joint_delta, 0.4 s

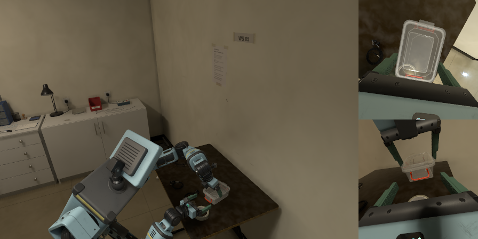R joints 73 -13 -45 98 -156 45 -3, 546 233 126, 50 86 -10, 87 -50 1, 110. L joints 146 44 -92 95 -97 106 107, 595 308 160, 18 32 -93, 86 -51 0, 101. Torso joints 218. Camera 886 -737 1084, -38 84 -39, 92 39 -7

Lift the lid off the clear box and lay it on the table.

R499500499500499499500500 L500501503510504505509490
